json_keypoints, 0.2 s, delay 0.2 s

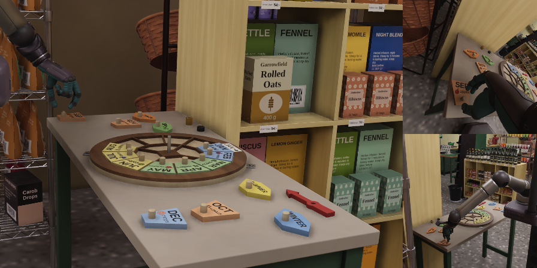R 369 495 49, 0 0 -100, 92 -40 0, 31, tips 15 24 124, 24 70 125, 6 70 125, -10 40 66, -21 39 60. Base. Camera 0 -1224 437, 42 87 -26, 90 -42 5
{"arm": {"points": [369.1, 494.9, 169.1, 346.1, 505.2, 49.0, 392.9, 484.7, 49.2], "thumb": [15.0, 23.8, 124.2], "index": [23.5, 69.8, 125.3], "middle": [6.0, 69.8, 125.3], "ring": [-9.8, 40.5, 66.0], "little": [-21.3, 38.6, 59.9]}, "base": [0.0, 0.0, 0.000]}

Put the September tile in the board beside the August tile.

{"arm": {"points": [368.8, 493.9, 149.8, 351.0, 502.0, 29.8, 387.4, 485.9, 29.9], "thumb": [15.1, 29.5, 124.2], "index": [23.6, 62.6, 125.4], "middle": [6.0, 62.6, 125.3], "ring": [-9.8, 40.3, 65.8], "little": [-21.1, 38.6, 60.0]}, "base": [0.1, 0.2, 0.000]}
